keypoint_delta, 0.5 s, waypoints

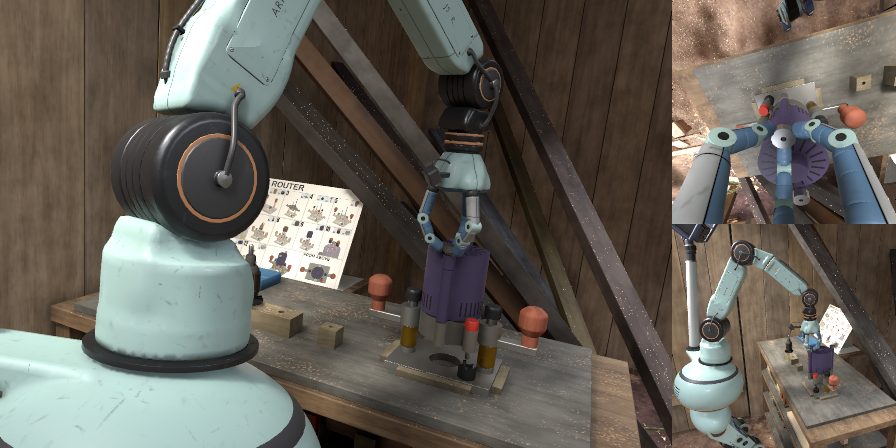R 201 171 822, 1 100 0, -35 0 94, 21, tips 0 -19 145, 15 9 145, -17 10 146. Base. Camera 422, 2 18 98, 100 -9 0

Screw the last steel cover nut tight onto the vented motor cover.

R500498499467501519533500481t500512494i484491491m516490491 B500500500
